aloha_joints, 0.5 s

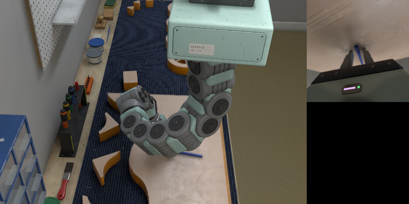R joints -36 -2 -29 27 -87 -35 -71, 301 108 68, -5 -51 -86, 100 -9 0, 34. Torso joints 584. Base. Camera -832 34 1269, 76 10 -64, 14 -99 0
[-0.621, -0.034, -0.511, 0.477, -1.519, -0.616, -1.237, 0.31, 0.584, 0.000, 0.000, 0.000]

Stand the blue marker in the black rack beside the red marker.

[-0.610, -0.033, -0.508, 0.475, -1.512, -0.618, -1.240, 0.00, 0.584, 0.000, 0.000, 0.000]
